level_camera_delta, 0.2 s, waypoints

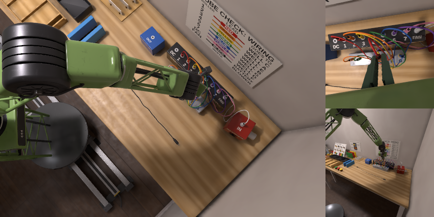R 110 1024 284, 23 93 28, 78 0 -63, 10. Camera 1188, -3 99 17, 100 3 0

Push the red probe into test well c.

R470501520513508489490
